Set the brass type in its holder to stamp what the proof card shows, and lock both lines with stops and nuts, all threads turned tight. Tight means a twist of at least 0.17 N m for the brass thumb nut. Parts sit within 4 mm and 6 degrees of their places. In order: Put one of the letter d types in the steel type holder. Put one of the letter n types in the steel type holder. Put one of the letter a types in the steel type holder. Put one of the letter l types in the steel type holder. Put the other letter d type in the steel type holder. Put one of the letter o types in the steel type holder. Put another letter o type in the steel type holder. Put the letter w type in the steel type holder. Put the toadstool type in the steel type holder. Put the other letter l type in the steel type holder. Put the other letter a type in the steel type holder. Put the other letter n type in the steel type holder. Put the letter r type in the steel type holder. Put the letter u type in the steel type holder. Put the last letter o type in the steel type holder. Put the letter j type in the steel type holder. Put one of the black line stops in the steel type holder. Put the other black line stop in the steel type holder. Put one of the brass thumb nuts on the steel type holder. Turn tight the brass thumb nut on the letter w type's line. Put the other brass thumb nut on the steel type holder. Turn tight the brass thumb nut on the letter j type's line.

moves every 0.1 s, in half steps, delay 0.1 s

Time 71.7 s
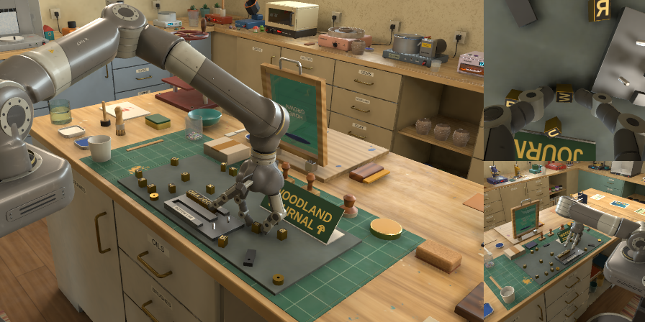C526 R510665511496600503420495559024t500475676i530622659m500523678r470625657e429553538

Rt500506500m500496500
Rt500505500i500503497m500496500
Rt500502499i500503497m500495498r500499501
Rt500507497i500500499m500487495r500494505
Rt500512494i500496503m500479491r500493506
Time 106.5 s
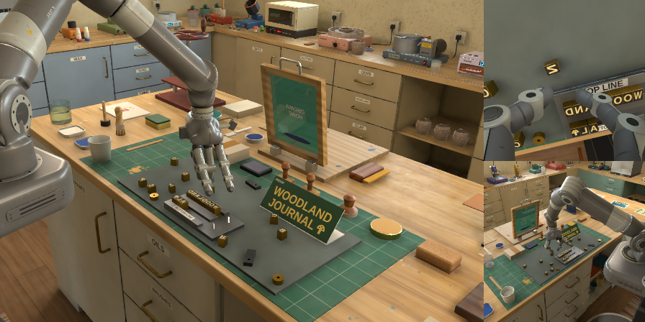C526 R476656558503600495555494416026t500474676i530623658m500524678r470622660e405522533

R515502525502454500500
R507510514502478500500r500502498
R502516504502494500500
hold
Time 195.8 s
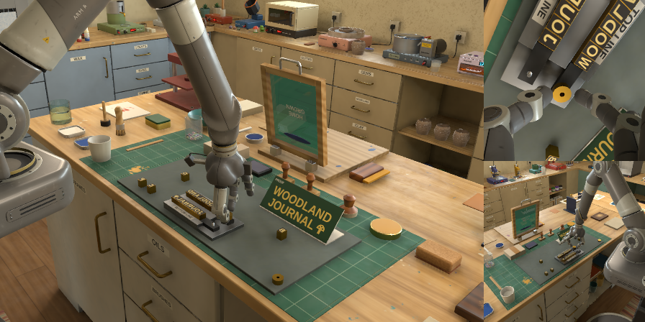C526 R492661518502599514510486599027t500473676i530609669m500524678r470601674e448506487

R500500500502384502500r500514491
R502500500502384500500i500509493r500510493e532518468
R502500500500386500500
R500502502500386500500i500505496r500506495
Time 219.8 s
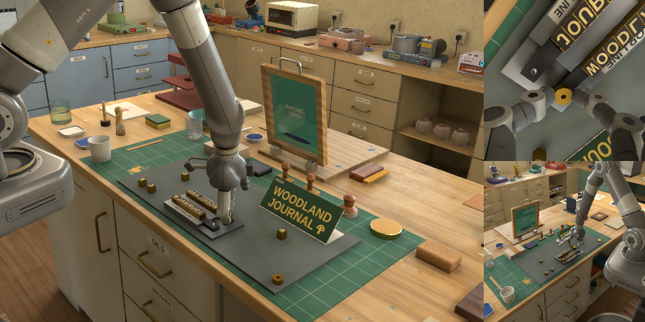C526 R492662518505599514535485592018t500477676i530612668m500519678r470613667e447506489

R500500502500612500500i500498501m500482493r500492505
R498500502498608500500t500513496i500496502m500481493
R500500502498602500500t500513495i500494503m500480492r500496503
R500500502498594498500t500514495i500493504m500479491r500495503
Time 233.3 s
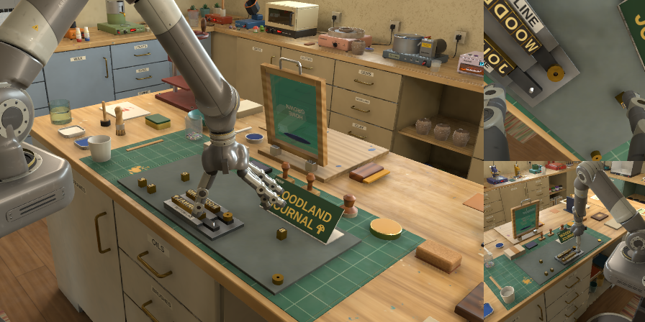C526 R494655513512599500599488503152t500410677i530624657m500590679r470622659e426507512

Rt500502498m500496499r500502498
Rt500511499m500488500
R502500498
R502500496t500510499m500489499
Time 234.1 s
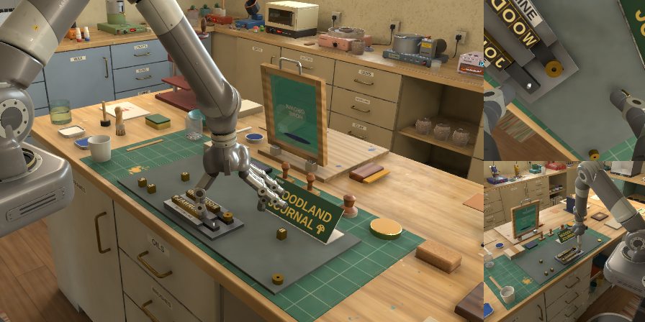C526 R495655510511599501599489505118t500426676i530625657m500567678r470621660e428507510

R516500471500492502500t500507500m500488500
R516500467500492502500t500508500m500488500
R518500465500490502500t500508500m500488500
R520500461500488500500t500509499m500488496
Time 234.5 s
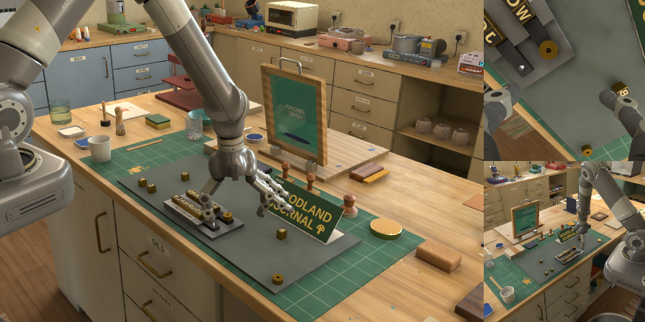C526 R499655503510599501599490512095t500434676i530625657m500552678r470622660e434506505

R520500459500488500500t500509500m500488491
R520500461500490502500t500510500m500487484
R520498461498490502500t500510500m500488486
R520500461498488502500t500510500m500489491
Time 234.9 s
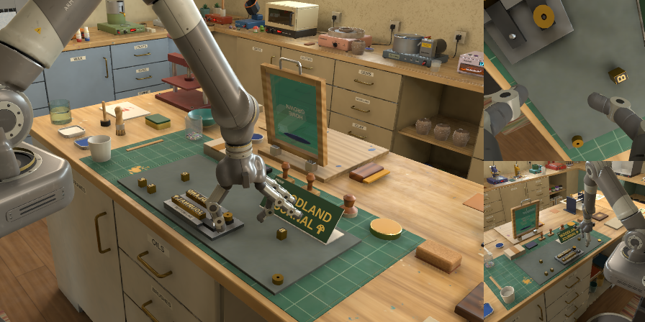C526 R503655494509600502597491521067t500444676i530625657m500535663r470622660e439506499

R520500461500488502500t500511494m500497497
R520500459500490502500t500512489m500497499
R520500459500490502500t500512485m500497500
R520500461500488500500t500513487
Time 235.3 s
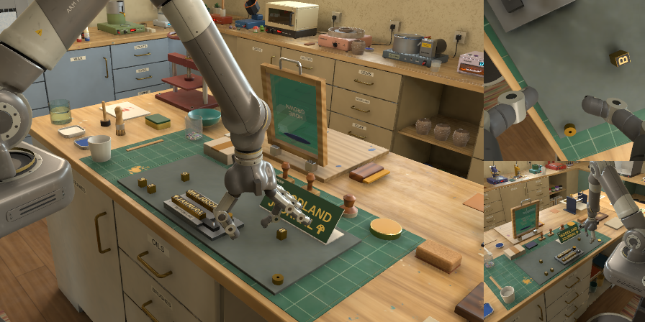C526 R508655486507600502595493529047t500459667i530625657m500530660r470622660e445506493

R520500463500488500500t500510491m500498500e519506481
R520498461498490502500t500506497
R520500461498490502500t500496504i500498502m500495498r500502498
R522500461500488500500t500493504i500500499m500500499r500503497
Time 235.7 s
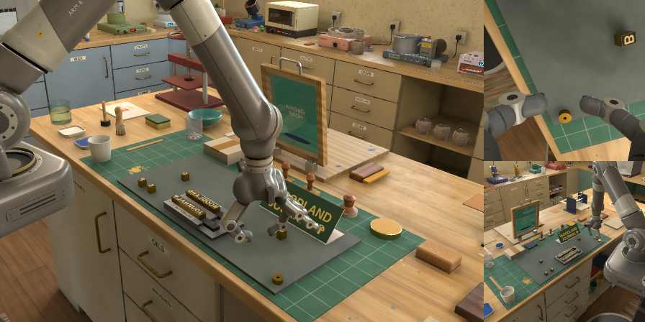C526 R512655477506600502592494538036t500468659i530625657m500527660r470621660e449508489

R520500459500488502500t500502499i500500499m500501500
R520498461500490502500t500501497i500499500m500497499r500503497
R518500463498490500500t500506496i500496503m500489496r500499500
R516500465498490500500t500504499i500501500m500501501r500504496
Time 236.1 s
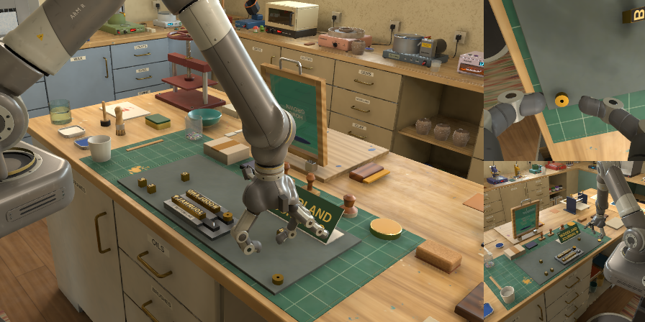C526 R516655468505600502589495546033t500467658i530623658m500523658r470619662e453509483

R516500469500492502500t500503500i500501500r500505496
R513500475500494502500i500503498r500505496
R511500479500494500500r500505496
R507498486500496500500r500504496
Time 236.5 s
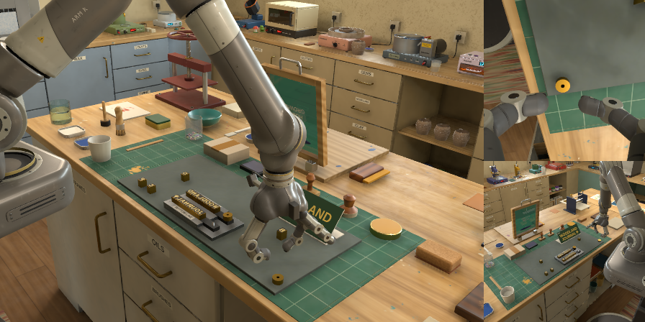C526 R519655463504600503586496551034t500470658i530625657m500527660r470622660e456510479

R505502490500496500500
R504514494r500503497
R502526496r500505496
R500536500
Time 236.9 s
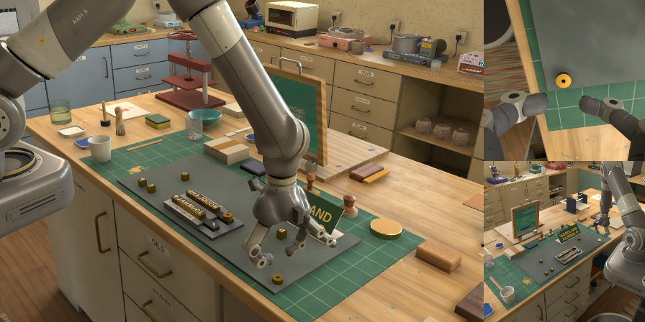C526 R520658461503600503585496552034t500470658i530625657m500527660r470622660e458512478

R500538502r500503497
R498524500
hold
hold
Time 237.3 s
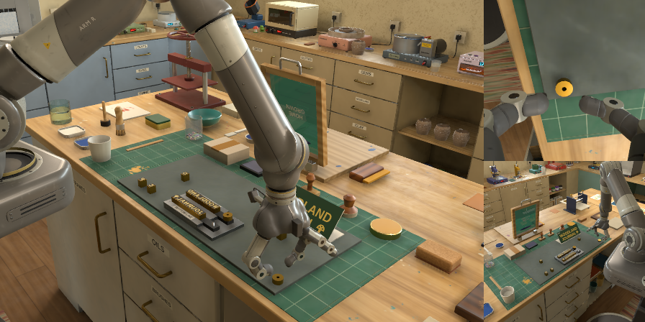C526 R520663461503600503585496552034t500470658i530625657m500527660r470625657e461515477

R500500500
hold
hold
R500508504498500500500
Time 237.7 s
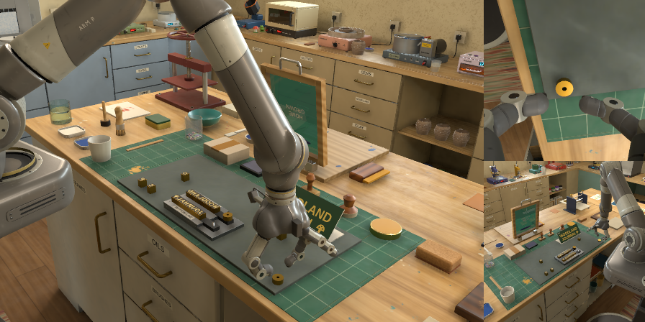C526 R520663461504600503585496552034t500470658i530625657m500527660r470625657e461515477

R500520506
R500526504
R500526500
R500518498
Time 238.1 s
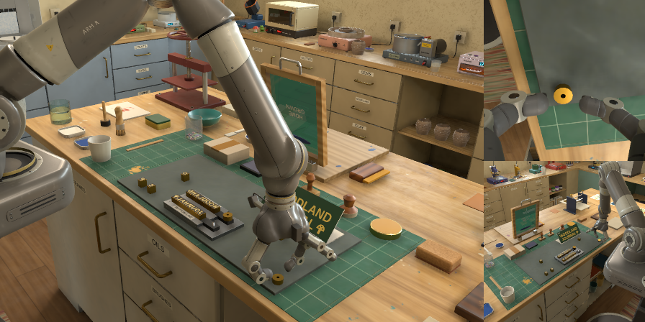C526 R520668462503600502585496552034t500470658i530625657m500527660r470625657e463519478

R500512500
hold
hold
hold
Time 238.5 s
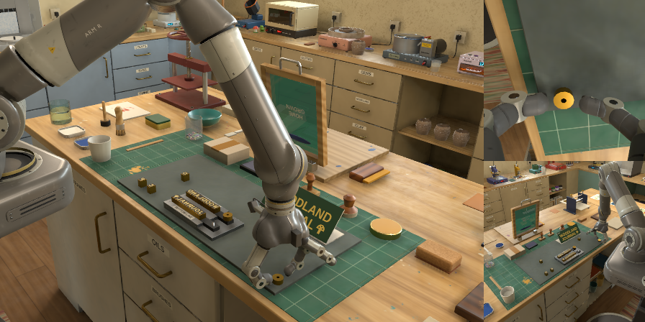C526 R520670462503600502585496552034t500470658i530625657m500527660r470625657e464520478

Rt500505500m500495500
hold
Rt500505500m500495500
Rt500503500m500495500
Rt500503500m500495500
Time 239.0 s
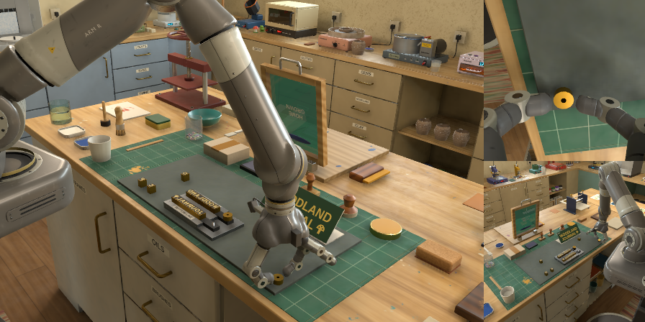C526 R520669462503600502585496552025t500474658i530625657m500523660r470625657e464520478

Rt500503500m500495500
Rt500504500m500495500
Rt500504500m500495500
Rt500499499m500499499
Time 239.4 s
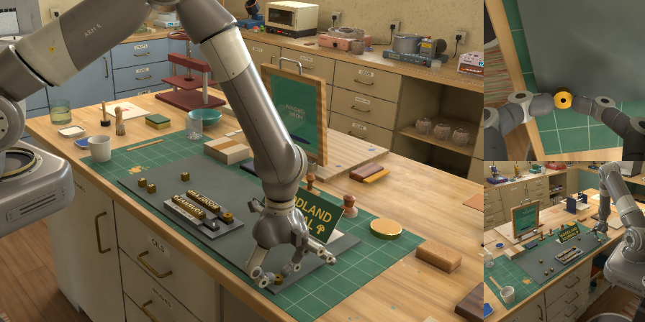C526 R520669462503600502585496552017t500477659i530625657m500518661r470625657e464519478

Rt500501498i500498502m500496498r500498502
Rt500502498i500495505m500495497r500493506
Rt500503498i500493506
R500490500t500504498i500492507m500494497r500492506
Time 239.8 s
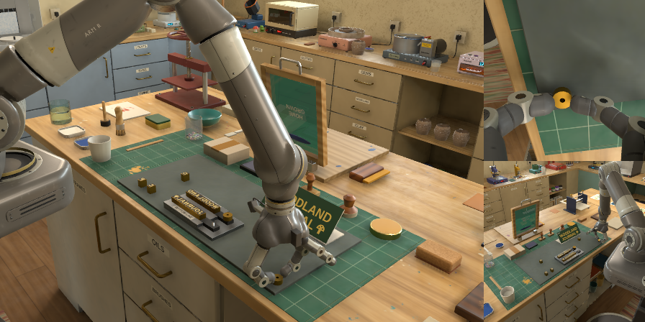C526 R520669462503600502585496552017t500477658i530622659m500517660r470621660e464519478

R500472500i500492506r500492506
R496460504i500492506r500492506
R489458513500496500500i500492506r500492505
R474468536500490500500i500492505r500492505
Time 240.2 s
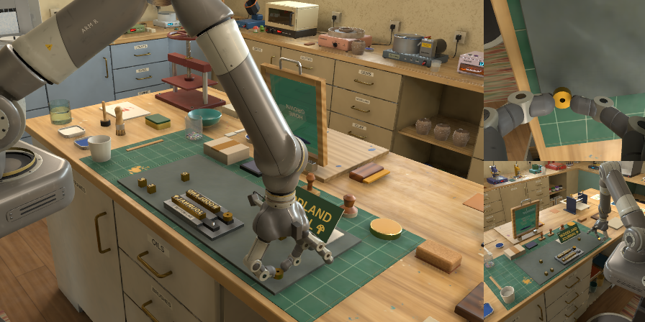C526 R520663462504600502585496553016t500477658i530613667m500517660r470612667e459514478

R452486565500484500500r500492505
R431498590500478500500i500497502r500492505e458476544
R422500603500474500500i500495502r500492505e453476551
R420500605498474502500e453478547
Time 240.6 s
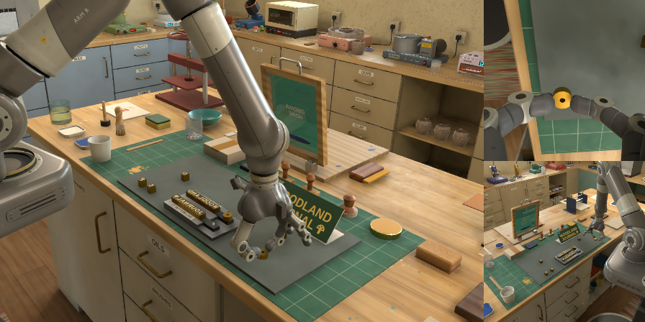C526 R508660478504600503577495564016t500477658i530606671m500517660r470602673e450508487

R418500605498474502500e452482545
R420500603500474502500i500495503e450484543
R423500598502476502500i500493503e452488543
R440500579502480500500e462492534
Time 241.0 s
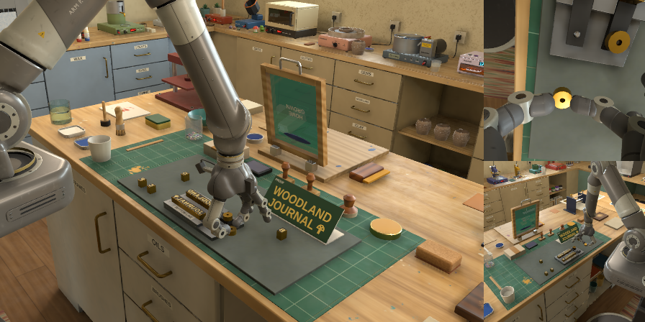C526 R490660501503600503563496578016t500477658i530599674m500517660r470598675e439505496

R463500548500486500500e477496519
R483500521
R494500506
hold
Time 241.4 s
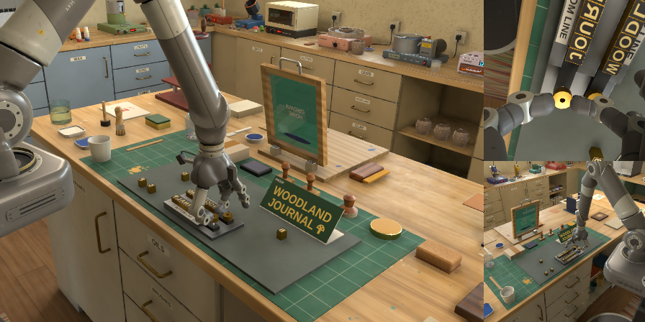C526 R483660510503600503556496583016t500477658i530594676m500517660r470598675e436504499

R500500500
hold
R500502500
R500506500502500504500
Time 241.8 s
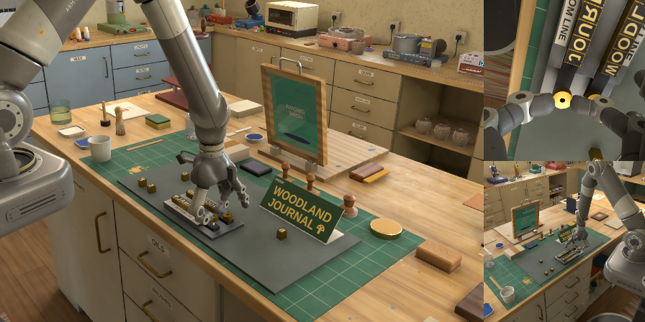C526 R483661510502600503556496583016t500477658i530594676m500517660r470598675e436504499

R500508500
R502508500
R500506500
R500506500
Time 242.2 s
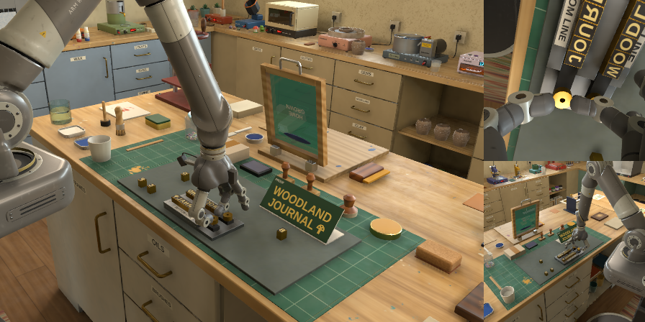C526 R483662511501600504556496583016t500477658i530594676m500517660r470598675e438505499

R500506500
R500506500
R500504500500524500500
R500502500500568500500
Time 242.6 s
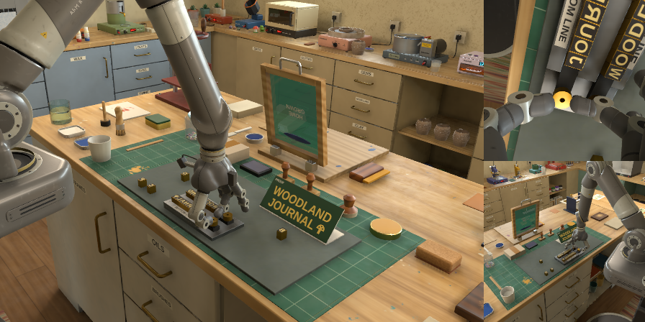C526 R483663510501600504562496578016t500477658i530594676m500517660r470598675e439506500

R500502500500600500500
R500502498500610500500
R500502498500610500500e461520558
R500502498498610500500
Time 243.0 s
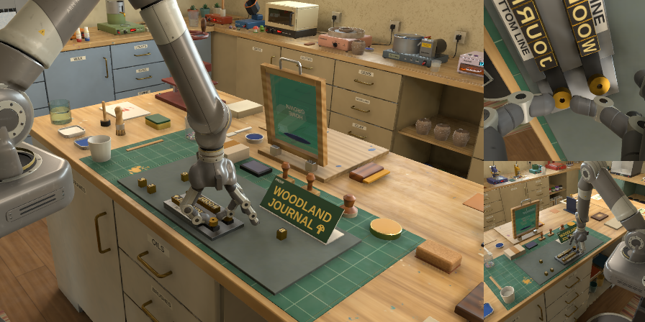C526 R483663510503600503599497511016t500477658i530594676m500516660r470598675e432509510

R500502498498610500500
R500502498500610500500
R498502498500610500500
R498502500498610500500
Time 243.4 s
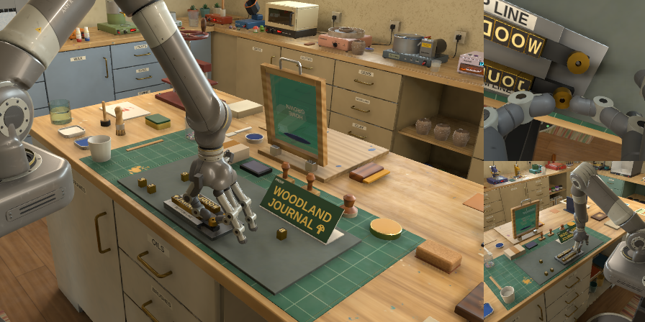C526 R483664510503600499574497433016t500477658i530594676m500516660r470598675e423515522

R498502500498608500500
R498502500500608500500
R498502500500608500500
R498502500498610500500
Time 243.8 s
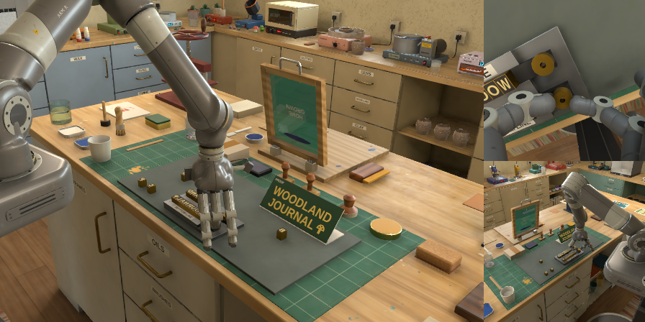C526 R483664509501600497500497400016t500477657i530594676m500516660r470598675e415525532

R498502502498610500500
R498502502498608500500e472554536
R500502502500608500500
R500502502500610500500
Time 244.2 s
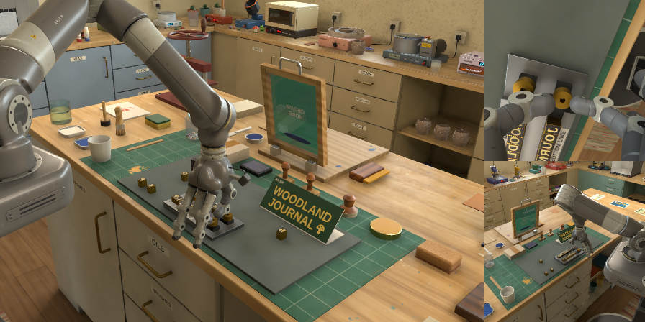C526 R482664510498600497426496433016t500478657i530594676m500517660r470598675e409536539

R500502502500610500500
R500502502500608500500
R500502502500584500500
R500502502500540500500
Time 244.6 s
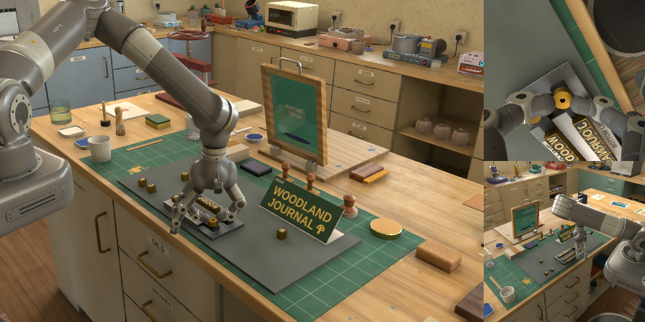C526 R482664510497600499400497503016t500478657i530594676m500517660r470598675e406544543

hold
hold
R500496500
R500492500
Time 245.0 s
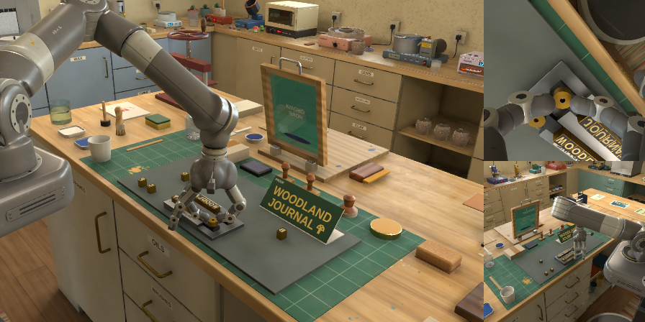C526 R482663510497600499400497507016t500477658i530594676m500516660r470598675e406545544

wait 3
Rt500503499m500495498
Rt500501500m500498499
Rt500499500m500501500
R500494500t500497500m500502500
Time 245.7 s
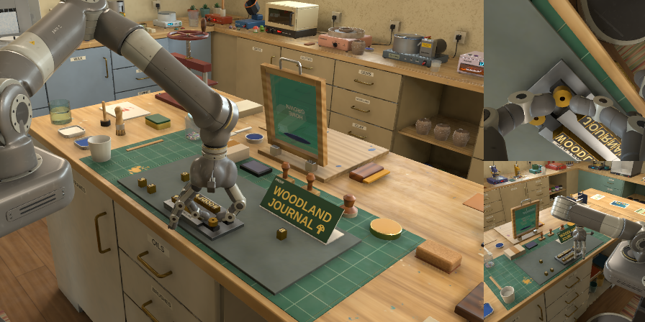C526 R482663510496600499400496507015t500477658i530594676m500516660r470598675e406544543

R500480500t500496500m500504500
R500468500t500492500i500514493m500511500r500513492
R500468498t500494500i500517491r500519488
R502476500t500496500i500523486r500520487
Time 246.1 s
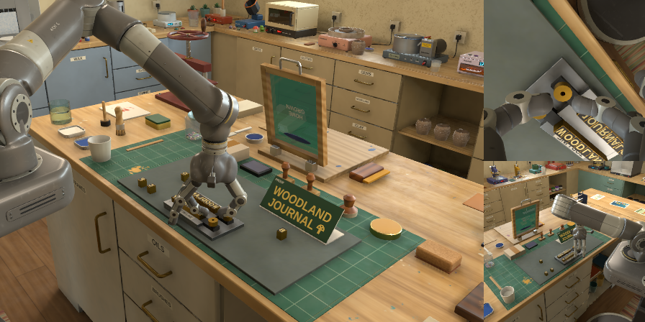C526 R482658510497600499400497507027t500472658i530601673m500523660r470604672e404540542

R504488500502500502500i500518488r500514490
Ri500513490r500509493
Ri500507494r500505495
R500500500r500503497
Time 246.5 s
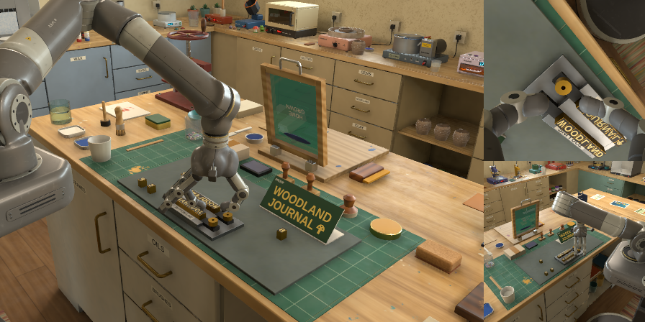C526 R483656510496600500400496507034t500470658i530622660m500528660r470622660e405539542

hold
Ri500501499
Rr500501499
Rt500493508m500508507
Rt500474518m500527517
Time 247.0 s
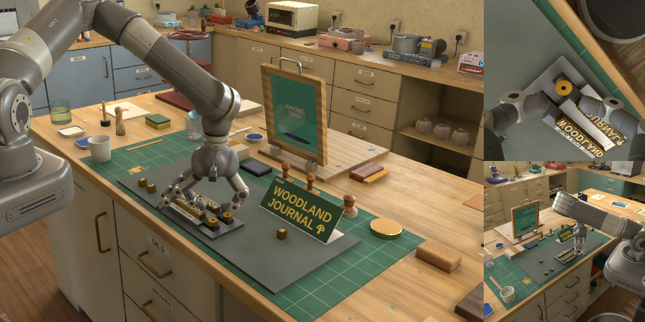C526 R483656510496600500400496507037t500468659i530624657m500529662r470624657e405539542

Rt500455520m500548519
Rt500447511m500553510
Rt500465503m500536501
Rt500482498m500517498
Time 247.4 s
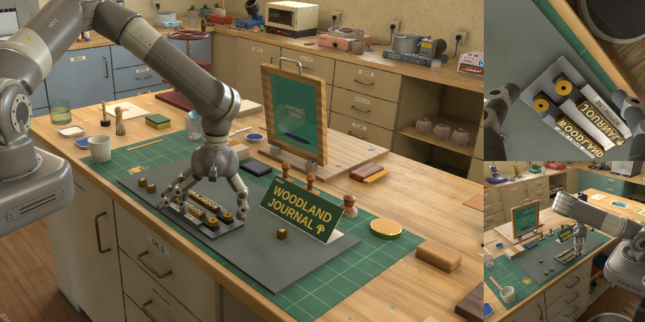C526 R483656510496600500400496507146t500416679i530624657m500585679r470624657e405539542

Rt500491497
hold
Rt500500498m500496499
R500496500t500510499m500488500
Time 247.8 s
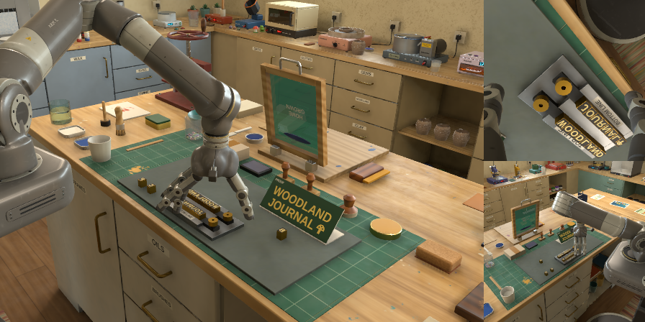C526 R483656510496600500400496507152t500410677i530624657m500589679r470624657e405539542

R500492500500498500500
R500492500500484500500t500510499m500489499
R500498500500466500500t500508499m500490499
R500500500500440500500t500507500m500489500e507480490
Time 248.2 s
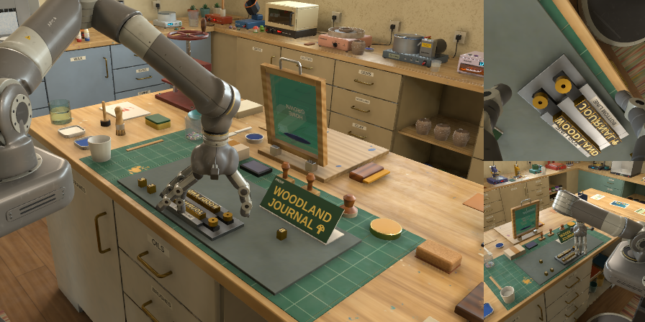C526 R483654510496600500400496493128t500422676i530624657m500574678r470624657e406536541

R500500500500414502500t500506500m500488500
R500500500500398502500t500507500m500488500
R502498500500392500500t500507500m500488500
R500498500498390500500t500508500m500488500
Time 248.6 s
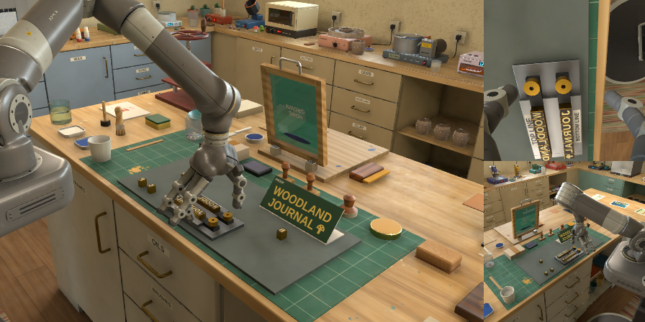C526 R483654510496600497431495428107t500430676i530624657m500560678r470624657e409528536

R498500500498390500500t500508500m500488500
R498500500498390500500t500509500m500488500
R500498500498390500500t500509500m500488500
R500498500498390500500t500510500m500488500
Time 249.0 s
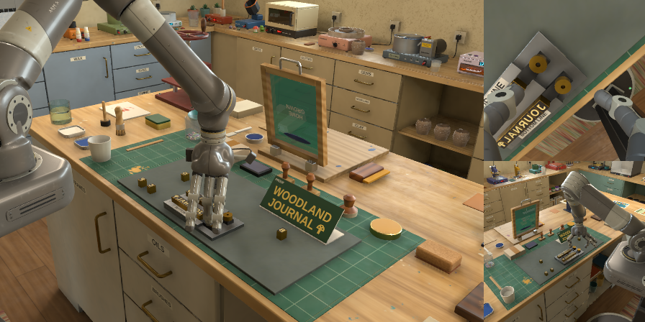C526 R483654510501600494509494401084t500439676i530624657m500546678r470624657e412517528

R498500500498392500500t500510500m500488500
R498500498498390498500t500510500m500488500
R498500498500390498500t500510500m500488500
R498498498500390498500t500511500m500490500
